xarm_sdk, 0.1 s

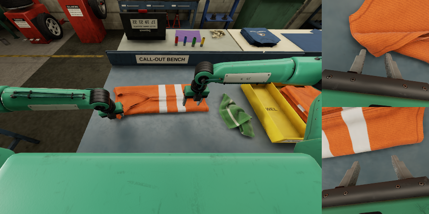R 481 -170 903, 0 1 -100, 5 -100 -1, 70. L 433 253 841, 17 1 -99, 26 -96 3, 42. Base. Head 0 56. Camera 126 1 1396, 56 0 -83, 0 -100 0
right.set_servo_cartesian([480.8, -170.0, 903.4, -179.4, -0.2, 2.8])
right.set_gripper_position(544)
left.set_servo_cartesian([432.6, 253.2, 841.2, 178.2, -9.7, 15.6])
left.set_gripper_position(323)
base.move(0.0, 0.0, 0.0)
head.move(0.1, 56.0)

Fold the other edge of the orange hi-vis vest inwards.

right.set_servo_cartesian([480.8, -170.0, 903.3, -179.4, -0.2, 2.8])
left.set_servo_cartesian([433.4, 252.5, 829.3, 178.0, -10.1, 15.1])
